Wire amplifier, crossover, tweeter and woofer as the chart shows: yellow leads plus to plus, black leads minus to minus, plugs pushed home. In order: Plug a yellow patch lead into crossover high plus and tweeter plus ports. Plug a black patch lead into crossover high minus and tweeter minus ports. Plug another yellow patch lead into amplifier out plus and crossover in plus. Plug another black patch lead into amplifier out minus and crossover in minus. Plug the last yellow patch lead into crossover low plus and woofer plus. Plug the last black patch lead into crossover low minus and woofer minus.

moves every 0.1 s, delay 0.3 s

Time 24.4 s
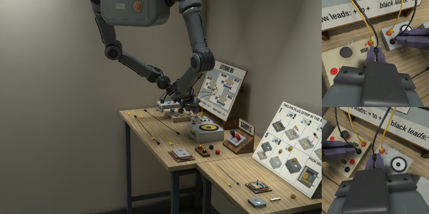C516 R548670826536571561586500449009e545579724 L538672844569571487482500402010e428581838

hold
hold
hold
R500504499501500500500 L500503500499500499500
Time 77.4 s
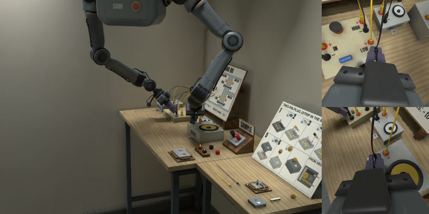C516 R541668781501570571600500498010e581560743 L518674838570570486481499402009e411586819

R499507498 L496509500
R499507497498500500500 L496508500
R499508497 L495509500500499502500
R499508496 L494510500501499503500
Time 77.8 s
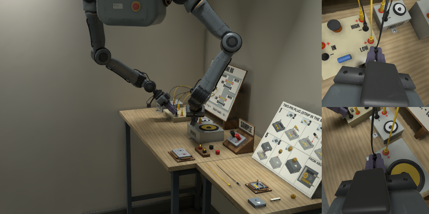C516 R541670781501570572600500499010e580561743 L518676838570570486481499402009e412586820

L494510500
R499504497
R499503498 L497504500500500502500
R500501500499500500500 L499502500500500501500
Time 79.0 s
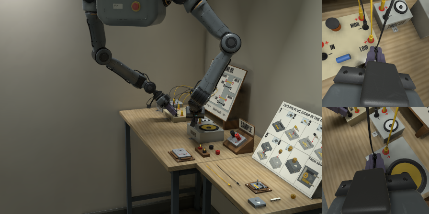C516 R541671781501570571600500499010e579561743 L518677838569571486481499402009e413586820

hold
hold
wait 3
R499495496 L495495501
R499487488 L487487503
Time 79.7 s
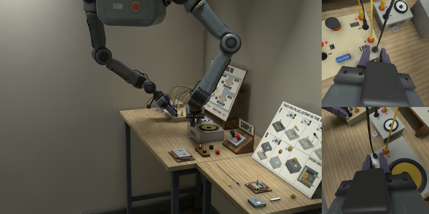C516 R541672781501570571600500499032e579562743 L518678838569571486481499402032e413586820

R499479477 L478480504
R499472470 L472472505
R499467466e508477476 L468467506
R499465465e507474472 L465465508
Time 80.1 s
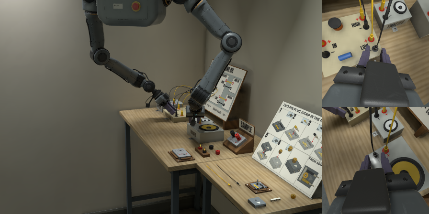C516 R541668777501570571600500498032e581558740 L514674838569571486481500402032e405587818

R500465465e506474473 L466466507
R499466467e504474474 L467467507
R499470470e502476478 L471470506
R500477477e500481483 L477476505
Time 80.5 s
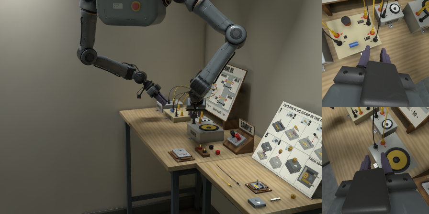C516 R541653762501571571600500499032e585548729 L500659841569571487481500402032e387585816

R501486486e500488490 L486485503
R500494494 L495494502
hold
hold
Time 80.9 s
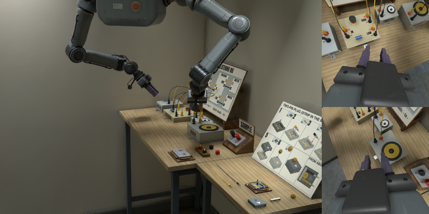C516 R541641750501570571600500499032e586539721 L488647843569571487481500402032e376581816

hold
hold
hold
hold
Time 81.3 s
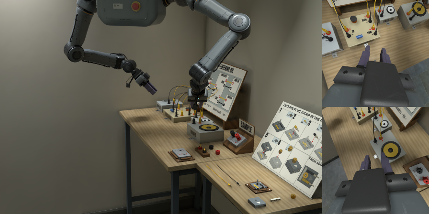C516 R541640750501570571600500499032e585539721 L487646844569571486481499402032e376581816

hold
hold
hold
hold
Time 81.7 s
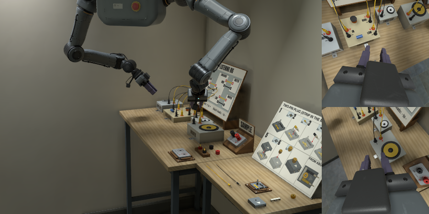C516 R541640750501570571600500499032e585539721 L487646844569571486481499402032e376581816

hold
hold
hold
hold
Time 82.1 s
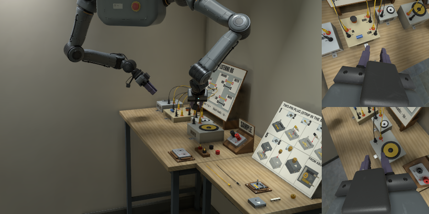C516 R541640750501570571600500499032e585539721 L487646844569571486481499402032e376581816

done
